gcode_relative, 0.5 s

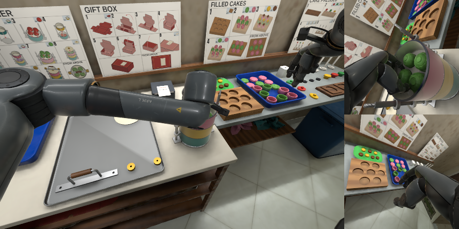R 521 -472 261, 0 -1 -100, 86 -51 0, 42, tips 17 18 124, 26 76 125, 6 76 125, -13 40 67. L 545 -122 138, 20 25 -95, -90 42 -8, 26, tips 16 -16 123, 26 -74 125, 6 -44 74, -13 -40 66. Base. Head -7 43. Camera 132 -10 512, 72 -9 -69, -12 -99 0

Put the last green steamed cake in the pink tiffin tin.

T1 G91 G1 X0.0 Y0.0 Z0.0 A0.0 B0.0 C0.0 S41.7
T2 G91 G1 X-2.6 Y-0.8 Z0.4 A0.0 B0.0 C0.0 S9.9
T2 M100 (thumb) 0.0 -1.0 0.1
T2 M100 (index) 0.0 1.1 0.7
T2 M100 (middle) 0.0 -0.1 -4.0
T2 M100 (ring) -0.1 -1.1 -3.1
